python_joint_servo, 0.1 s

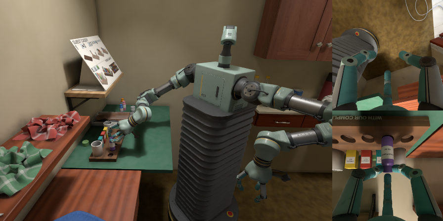R joints 50 33 -66 107 50 -124 71, 598 -248 915, 67 -41 -62, 72 56 40, 16, tips 0 -18 147, 17 9 147, -9 5 143. L joints 25 97 -53 138 95 -79 -50, 245 417 904, 0 0 -100, 50 87 0, 60, tips 0 38 146, 33 -19 146, -33 -19 146. Torso joints 409. Base. Camera 857 648 1511, -52 -74 -43, -82 57 4
right.servo_j([0.876, 0.575, -1.150, 1.868, 0.868, -2.172, 1.246])
right.gripper.move(0.016)
right.move_thumb(0.000, -0.018, 0.147)
right.move_index(0.017, 0.009, 0.147)
right.move_middle(-0.009, 0.005, 0.143)
left.servo_j([0.433, 1.686, -0.918, 2.410, 1.662, -1.386, -0.871])
left.gripper.move(0.060)
left.move_thumb(0.000, 0.038, 0.146)
left.move_index(0.033, -0.019, 0.146)
left.move_middle(-0.033, -0.019, 0.146)
torso.move(0.409)
base.move(0.000, 0.000, 0.000)

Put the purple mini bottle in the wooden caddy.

right.servo_j([0.873, 0.575, -1.154, 1.865, 0.861, -2.164, 1.244])
right.gripper.move(0.001)
right.move_thumb(0.000, -0.012, 0.144)
right.move_index(0.011, 0.002, 0.144)
